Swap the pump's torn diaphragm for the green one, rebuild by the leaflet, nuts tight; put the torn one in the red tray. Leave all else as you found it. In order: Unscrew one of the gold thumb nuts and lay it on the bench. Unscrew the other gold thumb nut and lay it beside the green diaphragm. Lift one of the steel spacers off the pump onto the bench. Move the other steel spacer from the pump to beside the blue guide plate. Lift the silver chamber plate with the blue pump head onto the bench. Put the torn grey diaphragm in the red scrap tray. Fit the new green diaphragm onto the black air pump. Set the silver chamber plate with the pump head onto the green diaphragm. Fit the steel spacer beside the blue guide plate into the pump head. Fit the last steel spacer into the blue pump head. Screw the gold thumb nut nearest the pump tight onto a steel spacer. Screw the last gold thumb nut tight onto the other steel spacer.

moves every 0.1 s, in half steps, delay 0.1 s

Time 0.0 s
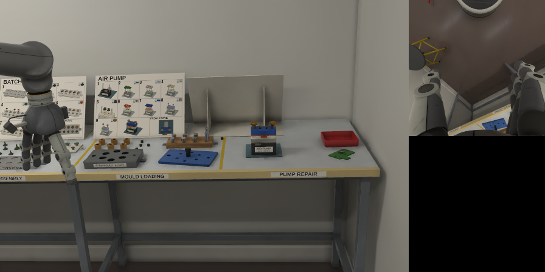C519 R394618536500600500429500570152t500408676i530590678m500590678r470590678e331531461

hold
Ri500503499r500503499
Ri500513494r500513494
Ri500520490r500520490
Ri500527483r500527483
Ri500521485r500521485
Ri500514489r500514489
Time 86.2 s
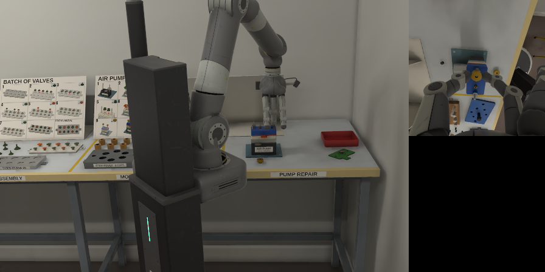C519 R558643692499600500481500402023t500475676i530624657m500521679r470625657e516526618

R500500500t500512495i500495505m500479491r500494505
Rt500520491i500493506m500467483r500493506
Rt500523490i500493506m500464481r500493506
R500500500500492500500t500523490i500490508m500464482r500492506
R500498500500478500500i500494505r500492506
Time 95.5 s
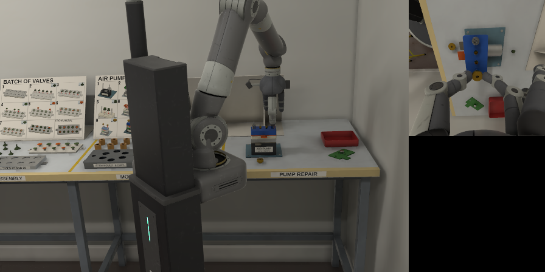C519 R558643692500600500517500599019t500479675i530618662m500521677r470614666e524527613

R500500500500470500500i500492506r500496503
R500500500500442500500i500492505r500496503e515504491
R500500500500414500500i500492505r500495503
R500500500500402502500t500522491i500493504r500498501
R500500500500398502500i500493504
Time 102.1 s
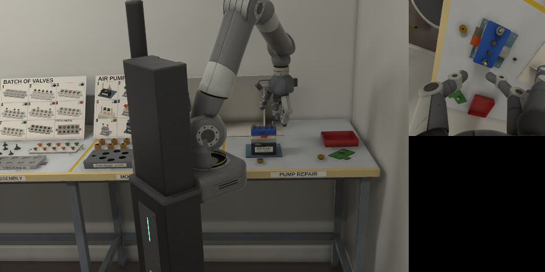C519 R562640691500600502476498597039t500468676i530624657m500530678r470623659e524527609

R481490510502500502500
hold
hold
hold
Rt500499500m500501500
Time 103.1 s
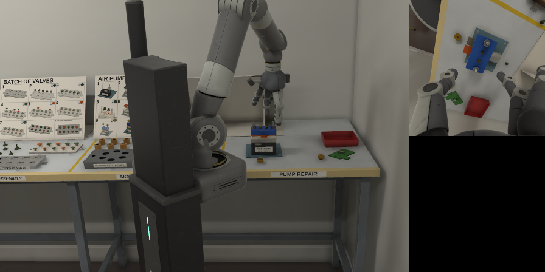C519 R558638693499600503476497597125t500427682i530624657m500575683r470623659e523526609

Rt500480494
hold
hold
R500502500t500503499m500496500r500502498
R500504500t500511499m500488500
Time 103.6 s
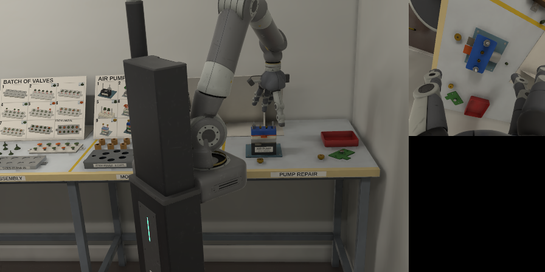C519 R558638693499600503476497597152t500409676i530624657m500589678r470623659e523526609

R500506500m500488500
R500506500t500510499m500489499
R500506500t500508500m500489500
R500504500t500508500m500489500
R500504500t500507500m500488500
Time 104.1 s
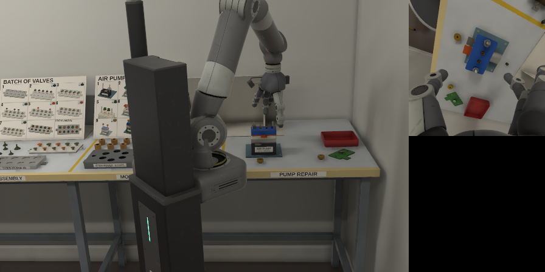C519 R558640693499600503476497597122t500424676i530624657m500569678r470622659e524527610

R500504498t500507500m500489500
R500506498t500507500m500488500
R500506500t500508500m500488500
R500504500t500509500m500488500
R502504500t500509500m500488495
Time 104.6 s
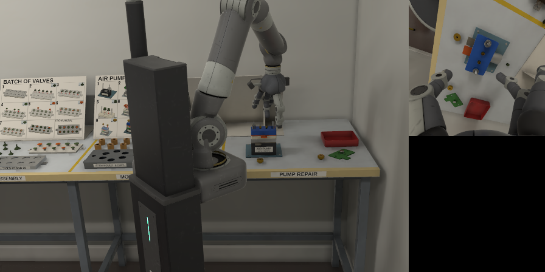C519 R558641693499600503476497597093t500435676i530624657m500551678r470622659e525527610

R502504500t500509500m500488489
R500506500t500509499m500487483
R500506500t500510499m500489487
R500506498t500510499m500490493
R500504498t500512492m500490498
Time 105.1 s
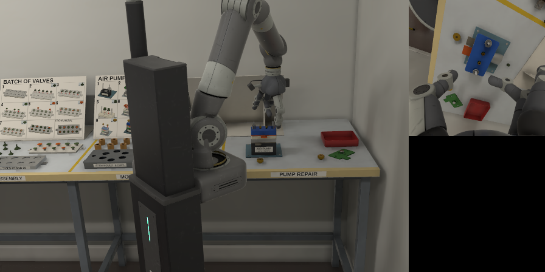C519 R558643693499600503476497597060t500448675i530624657m500531661r470622659e525527610

R500504500t500512487m500494499
R500506500t500512484m500495500
R500506500t500511489
R500504500t500509494
R500504500t500507498
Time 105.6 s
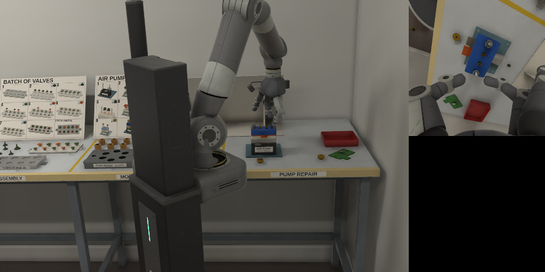C519 R558644693499600503476497597033t500467658i530624657m500524660r470622659e526528610

R500506500t500505500
R500506500t500505501
R500504500r500504497
R500504500
R500510500r500502498
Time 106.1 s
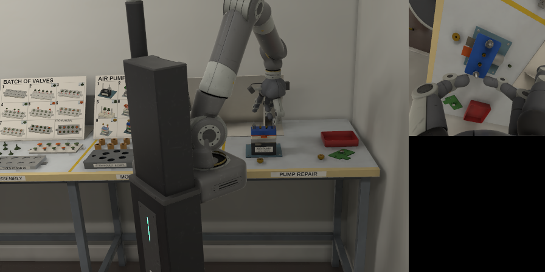C519 R558646693499600503476497597027t500474658i530624657m500523660r470624657e527528611

R500516500
R500518500
R498518500
R498518498
R500516498
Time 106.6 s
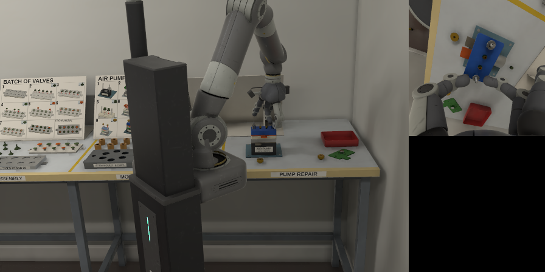C519 R558651692499600503476497597026t500474658i530624657m500523660r470625657e530529612

R502510500
hold
hold
Rt500504500m500496500
Rt500505500m500495500
Rm500495500
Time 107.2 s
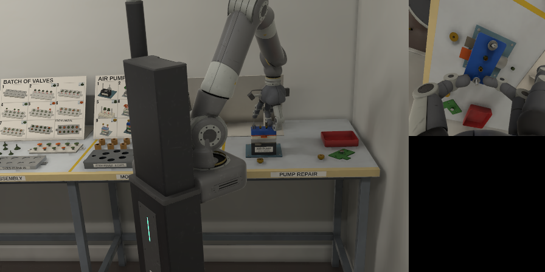C519 R558652692499600503476497597021t500476658i530624657m500520660r470625657e530529612

Rt500504500m500495500
Rt500503500m500495500
Rt500503500m500495500
Rt500499499m500498499
Rt500501498i500497503m500495497r500496503
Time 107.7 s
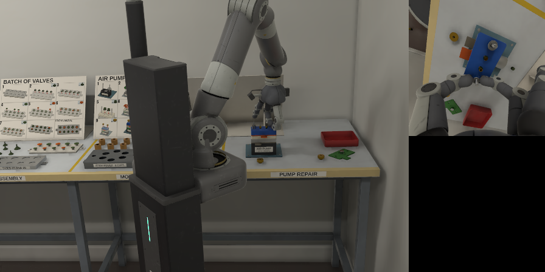C519 R558652692499600503476497597013t500480658i530624657m500516661r470625657e530529612

Rt500504497i500493506m500492495r500493506
Rt500505497i500493506m500491495r500493506
Rt500506498i500492506m500491496r500492506
Ri500492506r500492506
Ri500492506r500492506
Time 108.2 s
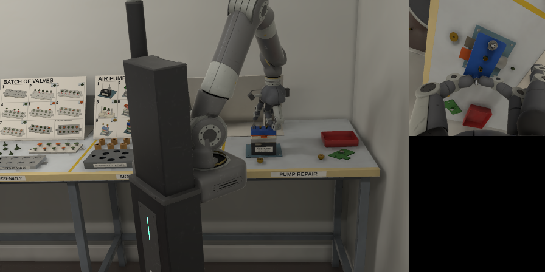C519 R558652693499600503476497597011t500480657i530614665m500514660r470614665e530529613

Ri500492505r500492505
Ri500492505r500492505
R500498500i500493504r500492505
R500490500i500493504r500492505
R500478500
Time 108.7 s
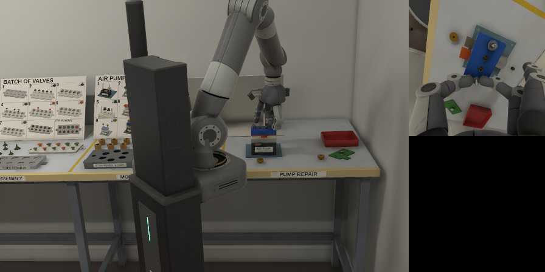C519 R558651693499600503476497597011t500481657i530603673m500515660r470602673e530529612

R500472500
R500472500i500497501
R500474500
R500474500i500497501
Ri500496501
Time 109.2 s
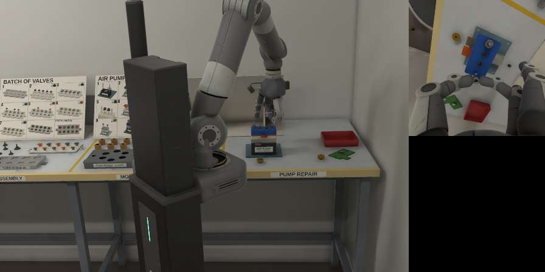C519 R558644692499600503476497597011t500481657i530598675m500515660r470599675e525527610

R500496500
hold
hold
R511502489500508500500
R524504476504516502500
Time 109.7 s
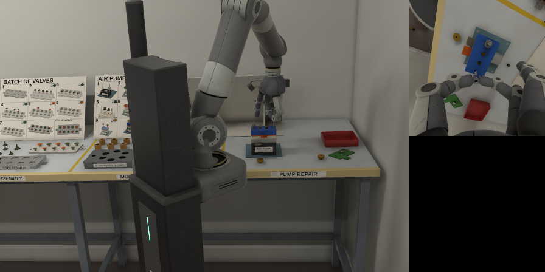C519 R559643692499600503478497598011t500481657i530594676m500515660r470599675e525527610

R540504458508526501500
R553506445510536501500
R557516441510538499500
R553526445508536499500
R542540456508530499500
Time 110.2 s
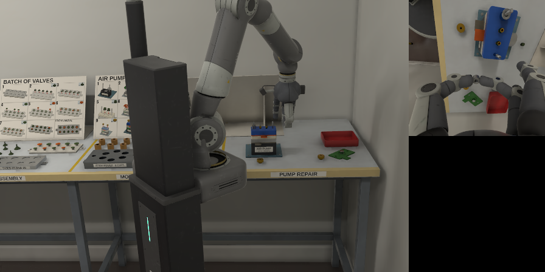C519 R572647678501599511509489599011t500481657i530594676m500515660r470599675e522525604

R533554467506522499500
R520570478504512498500
R509582489502506498500e557522505
R502586496
R500582500
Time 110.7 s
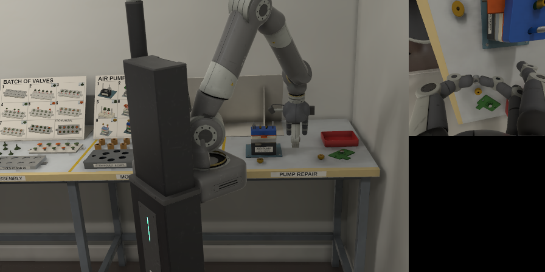C519 R578667673502599514521486597011t500481657i530594676m500515660r470599675e535530605

R498562500
R498540500
R498524500
R498516502t500504498m500493496
R500508500t500501500m500497499
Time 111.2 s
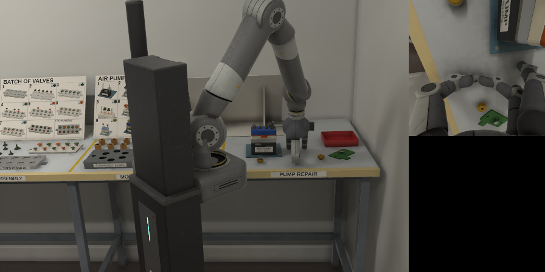C519 R578678673503599514521486597011t500481657i530594676m500515660r470599675e542534609

Rt500499500m500501500
Rt500498500m500502500
Rt500497500m500503500
Rt500496500m500504500
Rt500495500i500514493m500507500r500512492
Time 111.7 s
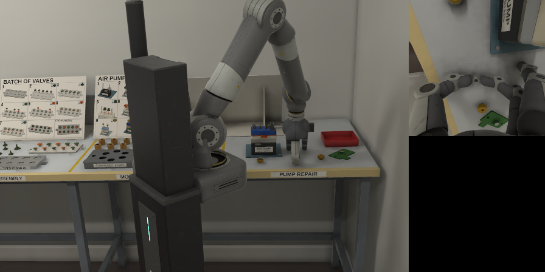C519 R578678673503599514521486597018t500477658i530594676m500518660r470599675e542534609

Rt500497500i500517491m500505500r500515491
Ri500520488r500516489
Ri500514490r500514489
Ri500511492r500511491
Ri500508494
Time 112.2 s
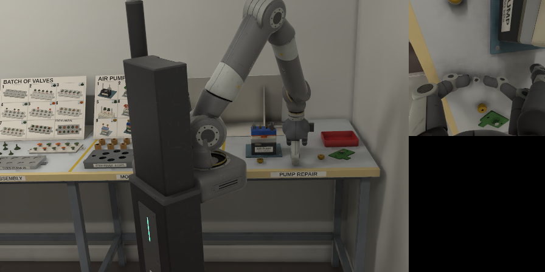C519 R578678673503599514521485597025t500474657i530618662m500523660r470621660e542534609

Rr500504497
Ri500504497
hold
R500498500
R500484500
R500464500
